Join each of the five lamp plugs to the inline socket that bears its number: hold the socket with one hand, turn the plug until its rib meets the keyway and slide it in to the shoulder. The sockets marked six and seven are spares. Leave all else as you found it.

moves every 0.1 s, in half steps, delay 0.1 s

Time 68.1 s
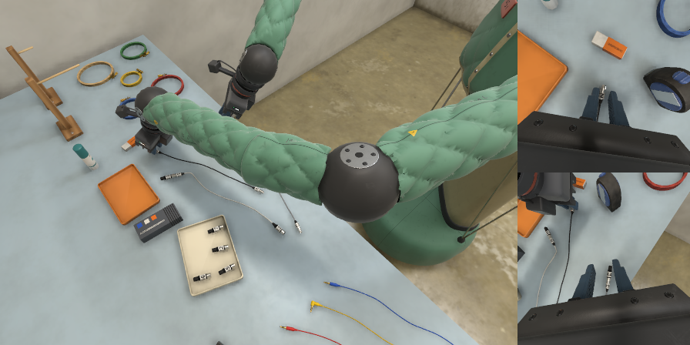C557 R470665400448585505510500600032e553576504 L419683388468593515544500590018e538599307

L503508503
L503504503500498500500
hold
hold
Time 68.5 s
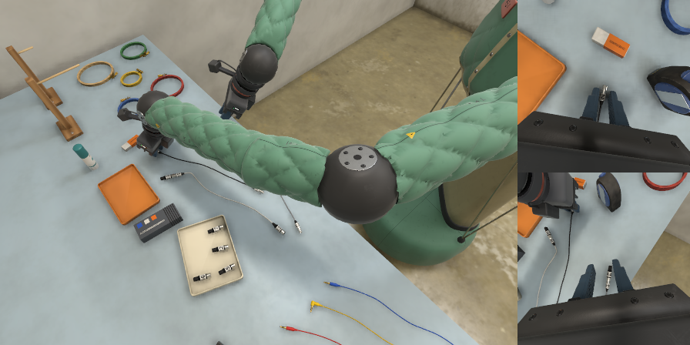C557 R470665400448585505510500600032e553576504 L419685388467593515543500590018e538601307

hold
L503500503500500500482
hold
hold
hold
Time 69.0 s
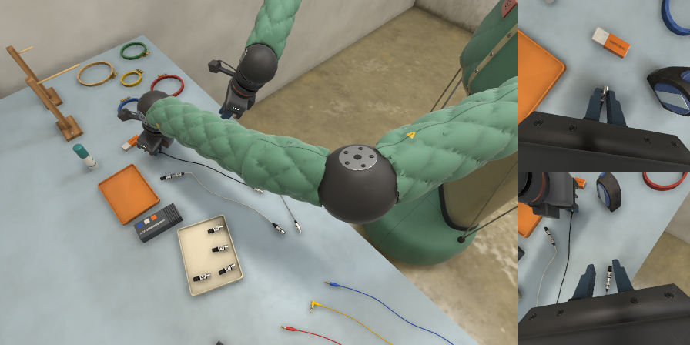C557 R470665400448585505510500600032e553576504 L419685389467593515543500590009e538601308

hold
hold
R511488507 L502480501500498500500
R520480512 L506460500500494500500e495490511
R530470521 L518448503500484500500
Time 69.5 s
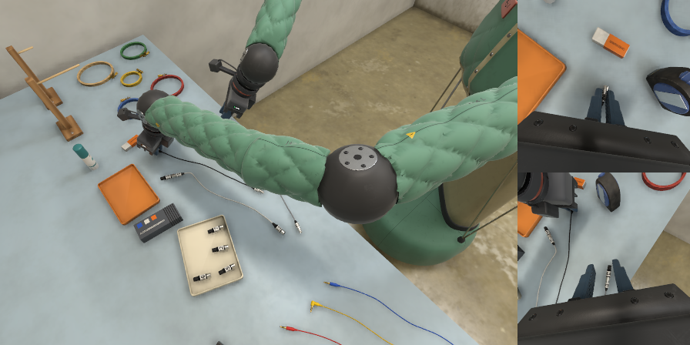C557 R471664401448585505510500600032e554576505 L419683388467593515542500591009e538600307

R539470523 L536456504500474500500
R541474530 L548480505500468500500
R544484529 L553500504499468502500
R536492527 L542520505500472500500
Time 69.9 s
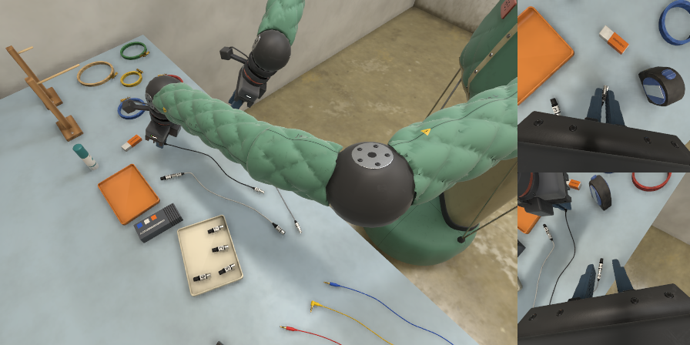C557 R478659405448585505510500600032e556571511 L427677389465593509525500597009e540594303

R530498521 L526528503500478500500e492512514
R521502514 L514528502500486500500
R518502511 L508522502498492499500
R513500506 L504514501
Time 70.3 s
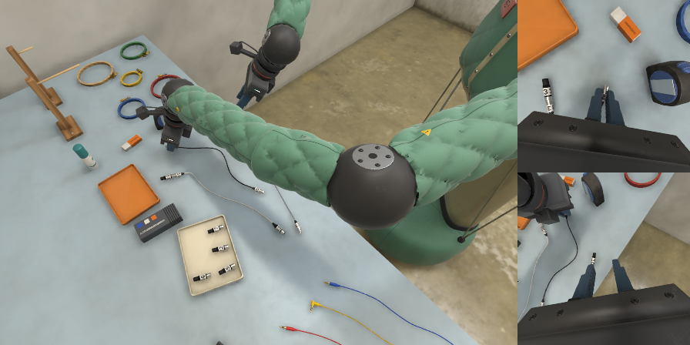C557 R483659409448585505510500600032e557570517 L431683389463593504511500599009e540594303

R507498504 L502504501500498500516
L504500501
hold
hold
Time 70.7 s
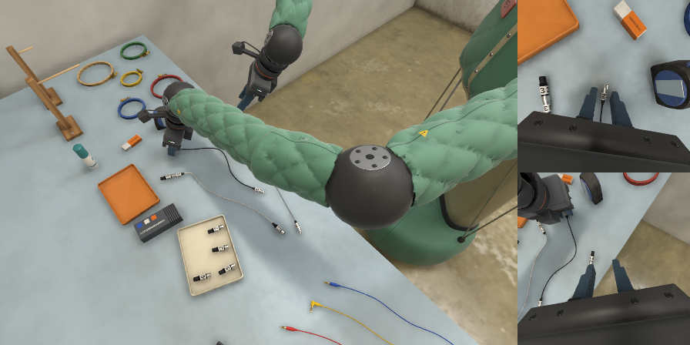C557 R484660409448585505510500600032e558570518 L431685389464593504510500600025e540595303

L501496502
hold
hold
hold
R491498495 L502474501501500496507
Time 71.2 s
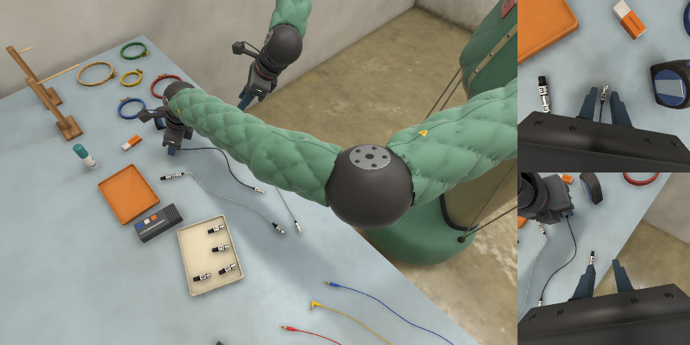C557 R484660409448585505510500600032e558570518 L431685389464593504510500600025e540595303

R476498489 L505452497501498490500
R464500482 L511442484501494480500
R454502479e486524455 L518448466502490469500
R448506477 L527458441502488463500e496496507
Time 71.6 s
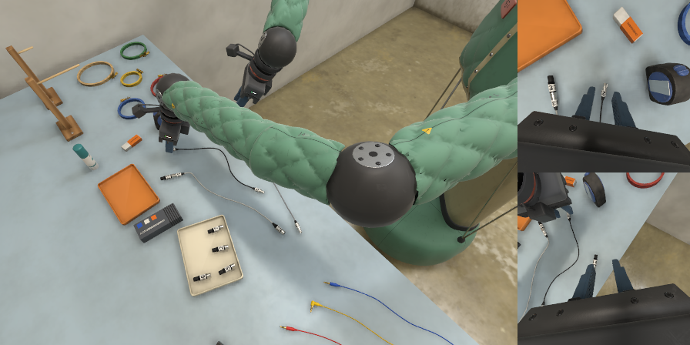C557 R480660407448585505510500600032e556571514 L432678388470595504508499600032e540593303

R449508475 L535468425502488461500e501498498
R451510476 L543476406502490461500e509508484
R453510477499500502500 L547486399502490463500
R452510478 L548494393501490465500e512516478
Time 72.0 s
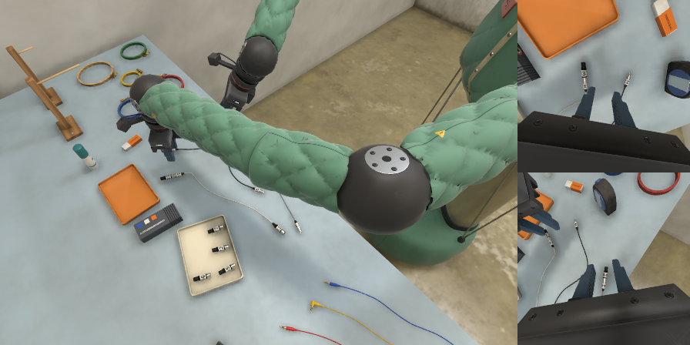C557 R469663402449586505510500600032e554574506 L438672373496600504500496600032e542591298

R453512477 L549496391501490467500e512516478
R452514478 L548498393502490469500e512518478
R452512478 L548500393502490469500e512522480
R454514479 L548504393500492469500e510524486
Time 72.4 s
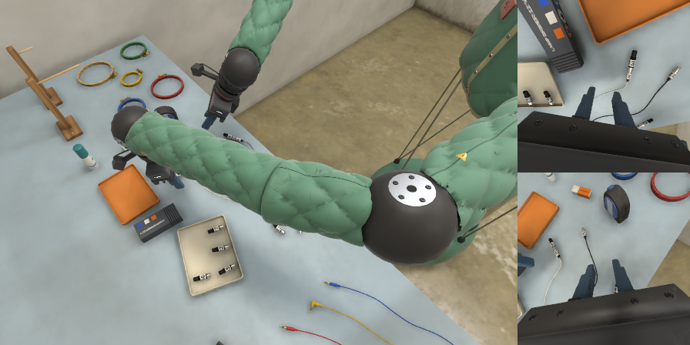C557 R458666397448585505510500600032e552580497 L447671351519598506492496600032e548592289

R454520479 L550504394500492469500e505526489
R454520479 L547504397502492471500e502522492
R454520479 L548504395502490469500
R462516481 L542502410501492473500
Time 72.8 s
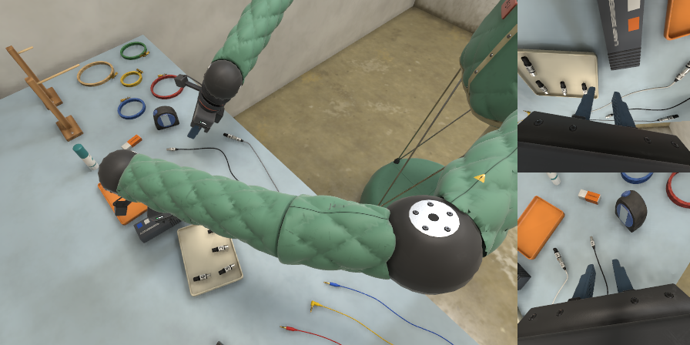C557 R448670393448585505510500600032e551586488 L456673329538592509485497599032e553594282

R470512488 L534500430500494477500
R479508492 L526496451498496483500
R487506494 L520496466499498487500
R495500496 L512496480500498492500
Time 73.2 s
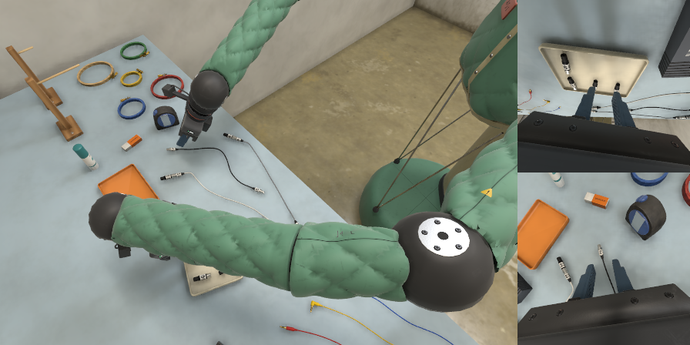C557 R440674389448585505510500600032e550592480 L462674313552584512480499598032e555597278

R498498499 L507496489
hold
hold
R504496501 L504496501
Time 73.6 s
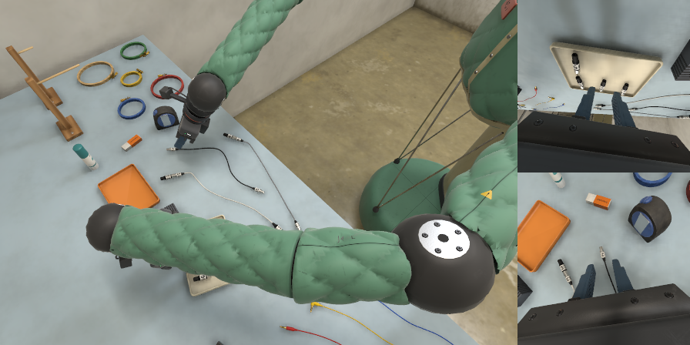C557 R439675389448585505510500600032e550593478 L464674310555582512479500598032e556597278

hold
R500498500500500500486 L506498502500500500488
R487504501500498500500 L517502505
R474512503500494500500 L531508507e498510501
R465520505500492500500 L542514507e506508493
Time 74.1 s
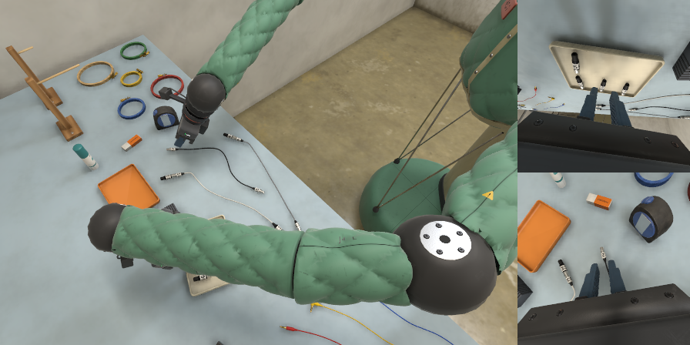C557 R438675388448585505509500600018e550594477 L465674310555582512479500598020e557597277

R465524505500490500500 L545518508
R477524502499492502500 L531522507
R491526504499494502500 L518524503
R499520502 L505520505
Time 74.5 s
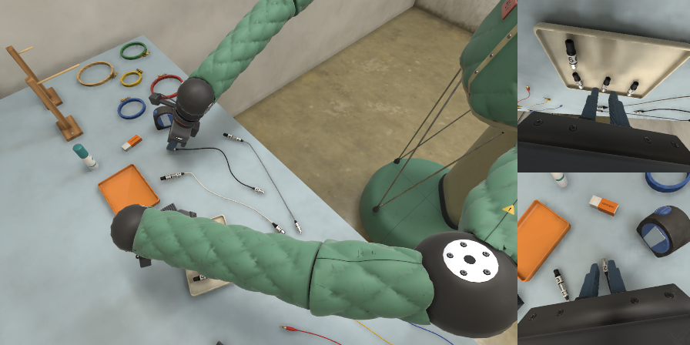C557 R431681389448585502503500600018e551600473 L472679311555582512479500598020e561598272

R503514503 L503514503
R504506501 L501506502
R504502501 L504502501
hold
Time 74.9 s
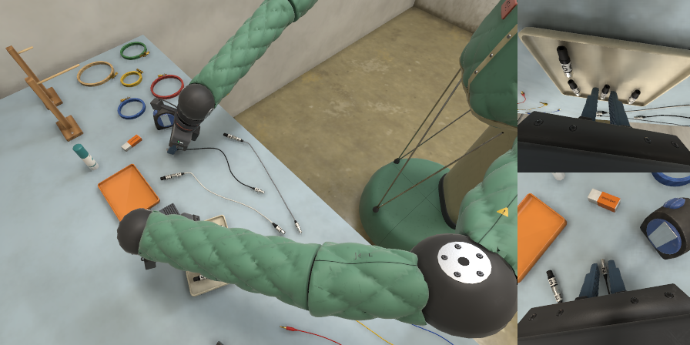C557 R431685389448585501502500600018e551603472 L473683311556582512479500598020e561599272

hold
R504498501500500500482 L502496501498502499480
hold
L501496502500500500500
